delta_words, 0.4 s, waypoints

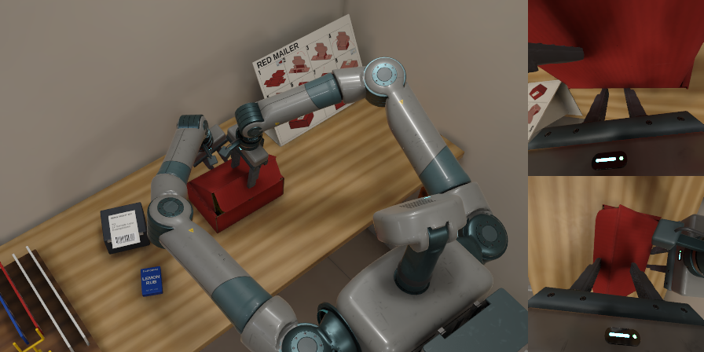R -58 1260 1047, -11 98 14, -59 -18 79, 69. L -139 1342 1154, 20 93 30, -78 34 -53, 36. Base. Camera 1413, 0 77 64, 100 0 0

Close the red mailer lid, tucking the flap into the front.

R down 35 away 1 tipaway 7 tipleft 5 close 1 L right 1 down 1 near 1 tipaway 0 B500500500
